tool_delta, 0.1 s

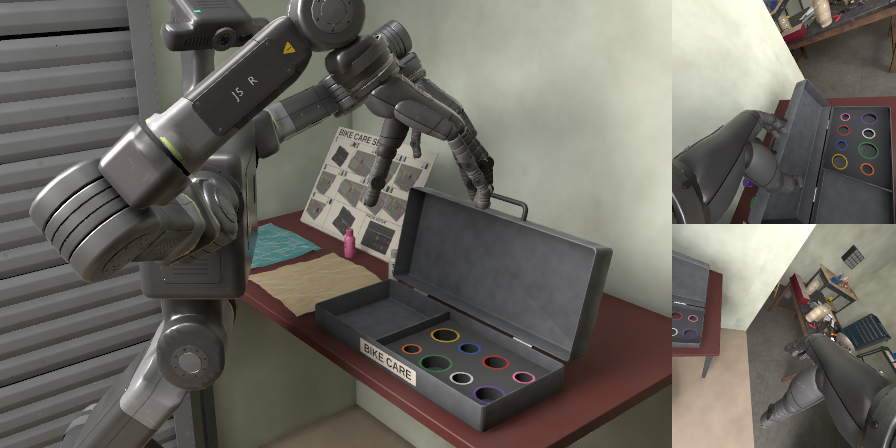R 92 249 775, 0 100 0, 100 0 2, 96, tips 15 -12 123, 21 106 124, 4 106 125, -13 107 122, -28 104 102. L 188 350 1350, -2 100 -6, -98 0 21, 69, tips 15 -5 124, 24 -88 126, 6 -90 125, -10 -40 66, -21 -39 60. Base. Camera 736, -1 34 94, 100 2 0

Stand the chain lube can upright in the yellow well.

R500500500 L452508503499504512499t500499500i500500500m500501500r500500500l500500500 B500500500
